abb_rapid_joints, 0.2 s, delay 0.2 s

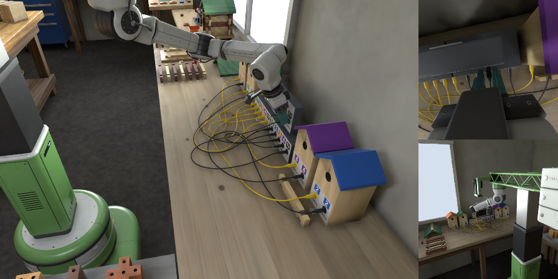R joints -40 64 84 101 -44 -86 -57, 855 -113 141, 42 -1 -91, 0 -100 1, 20. Torso joints 526. Base. Camera 422 -940 712, 15 79 -60, 98 -19 0
MoveAbsJ [-39.5,63.7,84.5,101.4,-44.3,-86.3,-57.1], vmax, fine, tool0;
g_MoveTo 20.3;
Set_torso [526.4];
Set_base [0.0,0.0,0.0];

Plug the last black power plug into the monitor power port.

MoveAbsJ [-40.9,64.8,85.0,106.4,-45.5,-88.9,-60.0], vmax, fine, tool0;
g_MoveTo 28.1;
Set_torso [527.7];
Set_base [0.1,0.0,0.0];
